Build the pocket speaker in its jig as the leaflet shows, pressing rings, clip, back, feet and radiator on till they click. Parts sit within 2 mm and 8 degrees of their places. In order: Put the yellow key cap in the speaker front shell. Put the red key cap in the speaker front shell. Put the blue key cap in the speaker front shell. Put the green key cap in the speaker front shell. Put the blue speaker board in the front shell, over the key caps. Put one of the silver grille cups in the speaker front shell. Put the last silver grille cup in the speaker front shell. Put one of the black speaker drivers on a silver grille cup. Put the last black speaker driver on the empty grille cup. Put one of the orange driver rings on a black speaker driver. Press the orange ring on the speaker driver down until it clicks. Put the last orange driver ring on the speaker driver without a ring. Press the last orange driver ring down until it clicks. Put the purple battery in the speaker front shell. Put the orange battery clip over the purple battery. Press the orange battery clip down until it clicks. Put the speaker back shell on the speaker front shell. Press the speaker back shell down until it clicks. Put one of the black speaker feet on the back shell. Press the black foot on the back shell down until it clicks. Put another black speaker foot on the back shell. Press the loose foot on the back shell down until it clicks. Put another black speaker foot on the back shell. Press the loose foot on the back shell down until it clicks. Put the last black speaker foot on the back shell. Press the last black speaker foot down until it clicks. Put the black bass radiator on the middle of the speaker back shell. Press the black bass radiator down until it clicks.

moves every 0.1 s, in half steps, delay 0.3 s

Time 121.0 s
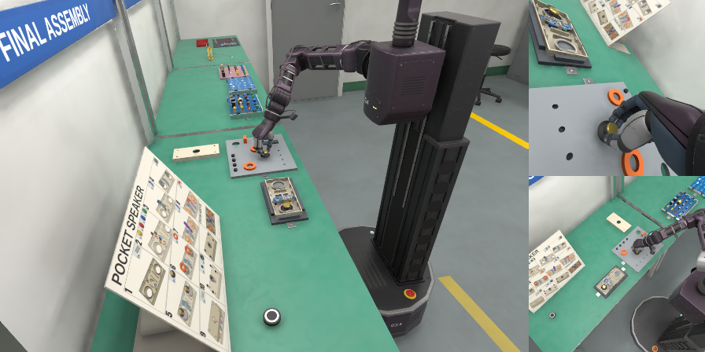C534 R490648516500600500423501436016t513524605i520553605m505553606r492534552l482533547e527585592

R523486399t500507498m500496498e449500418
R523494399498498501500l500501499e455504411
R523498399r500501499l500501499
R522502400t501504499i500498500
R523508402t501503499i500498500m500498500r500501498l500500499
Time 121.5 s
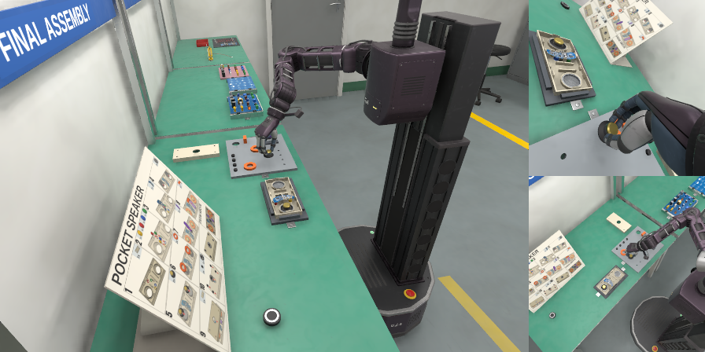C534 R494640495501600500424501436015t513524604i519553605m506552605r492534550l482534545e515585574

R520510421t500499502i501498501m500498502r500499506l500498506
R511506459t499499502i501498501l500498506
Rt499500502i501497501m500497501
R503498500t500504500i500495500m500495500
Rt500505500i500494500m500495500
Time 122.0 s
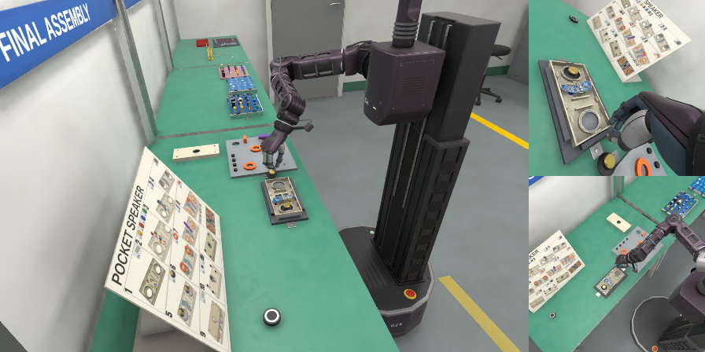C534 R499642472500600500424500435005t513530604i520549605m505548605r492534552l482533547e509589555

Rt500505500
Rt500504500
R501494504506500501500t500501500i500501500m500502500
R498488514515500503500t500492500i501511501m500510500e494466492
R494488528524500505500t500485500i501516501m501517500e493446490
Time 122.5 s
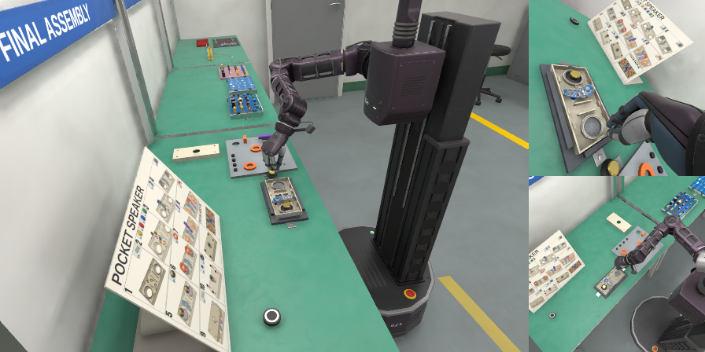C534 R499642472500600500424500435000t513534605i520543606m506543606r492534555l482532550e509589555

R492492539529500505500t500484500i500517500m500516500e494438489
R492504542532500506500i499511498
R492518536531500504500m499504499
R494530525522500503500
R497538510511500501500
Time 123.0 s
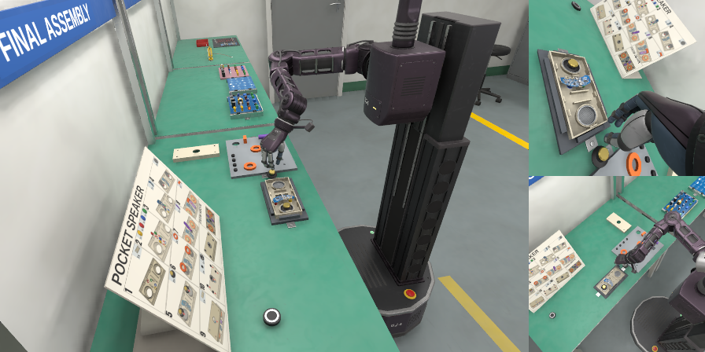C534 R497640479497599517424509436026t513520605i521557606m506560606r492534555l482532550e508578553

R501530502
R502514499
R502502499
hold
hold
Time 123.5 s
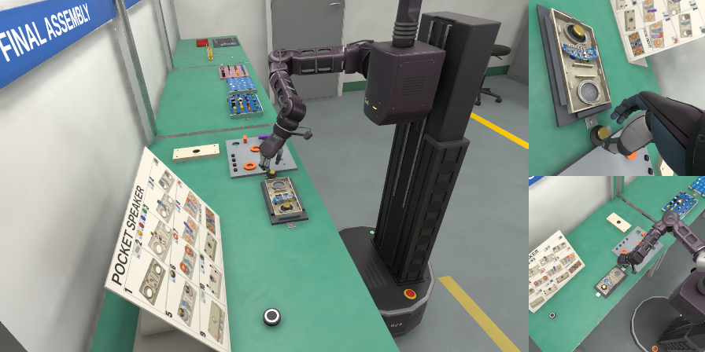C534 R496647484496596529424516437032t513517605i520561606m505562605r492534555l482532550e508581551

R503506500
R501512502
R501518504499502498500e497466487
R501518504e497466487
R501516504e500488493
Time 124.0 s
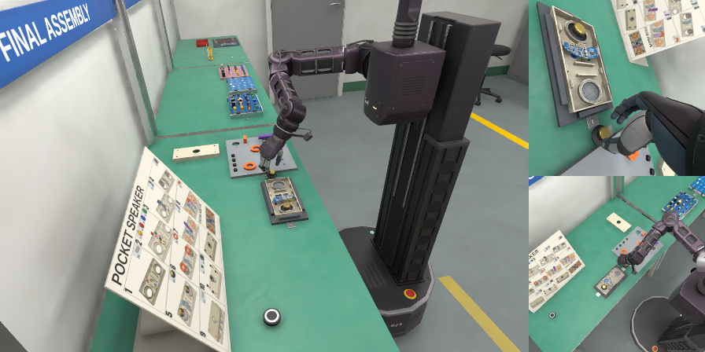C534 R496648484496596529424516437032t513517605i520561606m505562605r492534555l482532550e508582551

R502516503
R501512504
R501510502
hold
hold
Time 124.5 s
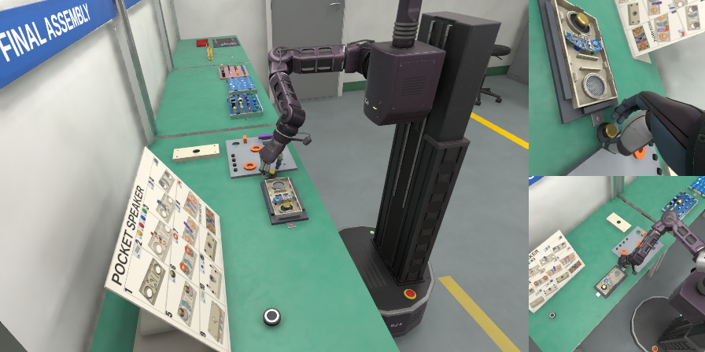C534 R496653486497596529423516438032t513517605i520561606m505562605r492534555l482532550e508578549

hold
Rt500508500i500494500m500496501
hold
Rt500508500i500494500m500495500
Rt500506499i500494499m500494499
Rt500506500i500494500m500494500
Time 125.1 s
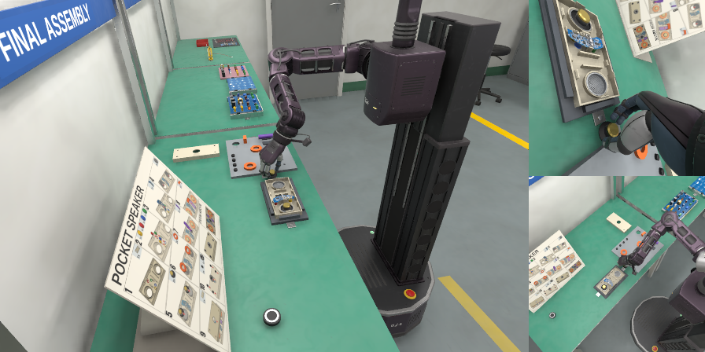C534 R496653486497596529423516438023t513522605i520557606m505559606r492534555l482532550e508579549

Rt500502499i500499499m500499499
Rt500507498i499498499m500498499l500500499
Rt501512496i499497499m500496498r500500497l501500498
R502490499497500500500t501510497i499496499
R502476499i499495499m500495498l501500498
